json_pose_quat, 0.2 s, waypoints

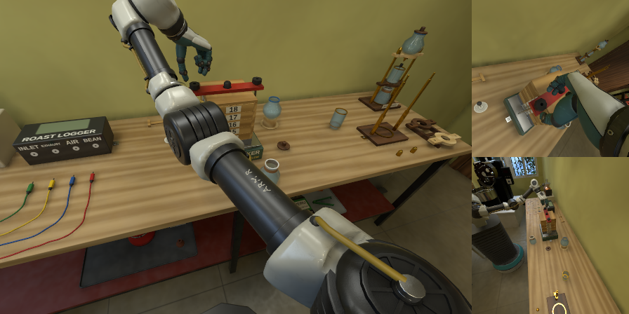R 648 -404 331, 1 -2 -100, 14 -99 2, 49, tips 15 15 124, 24 79 125, 6 79 125, -10 40 66, -22 39 59. Base. Head -42 40. Camera 100 -60 602, 51 -51 -69, -67 -74 6
{"arm": {"position": [0.648, -0.404, 0.331], "rotation": [0.008, 0.997, 0.071, 0.004], "gripper": 0.049, "thumb": [0.015, 0.015, 0.124], "index": [0.024, 0.079, 0.125], "middle": [0.006, 0.079, 0.125], "ring": [-0.010, 0.040, 0.066], "little": [-0.022, 0.039, 0.059]}, "base": [0.000, 0.000, 0.000], "head": [-0.733, 0.698]}

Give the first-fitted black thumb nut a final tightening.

{"arm": {"position": [0.639, -0.400, 0.343], "rotation": [0.022, 0.991, 0.132, 0.009], "thumb": [0.015, 0.014, 0.125], "middle": [0.006, 0.080, 0.125]}}
